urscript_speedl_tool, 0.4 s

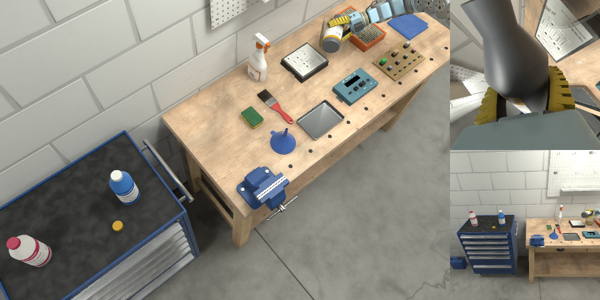R 476 1273 1242, -90 41 -18, 44 88 -20, 73. Base. Camera 1396, -1 89 45, 100 1 0

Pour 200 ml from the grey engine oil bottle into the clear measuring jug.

speedl(in_tool([-0.003, 0.008, -0.001, 0.00, 0.00, -0.10]), a=5)
rq_move(78)
set_base([0.000, 0.000, 0.000])
